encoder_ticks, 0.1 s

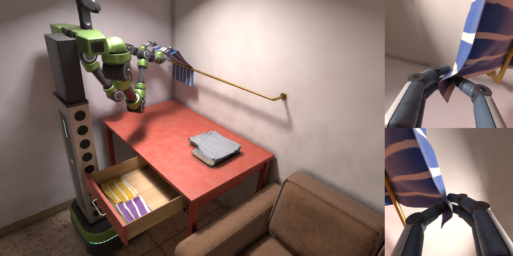R joints -39 31 121 -37 -89 17, 644 38 1332, 95 -2 33, -33 1 95, 0, tips 0 -4 141, 12 5 144, -12 5 145. L joints 8 24 137 8 -92 -3, 649 262 1331, 95 -2 33, 33 -1 -95, 0, tips 0 3 141, 12 -5 144, -12 -6 145. Torso joints 598. Base. Camera -534 -1519 1747, 59 65 -47, 76 -65 4
1608,2405,3429,1630,1033,2240,0,0,-4,141,12,5,144,-12,5,145,2136,2324,3608,2142,997,2014,0,0,3,141,12,-5,144,-12,-6,145,598,0,0,2048

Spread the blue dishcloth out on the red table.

1608,2417,3427,1630,1025,2234,0,0,10,134,12,-8,138,-12,-8,138,2136,2340,3607,2142,983,2016,0,0,-11,133,12,7,138,-12,7,138,598,0,0,2048
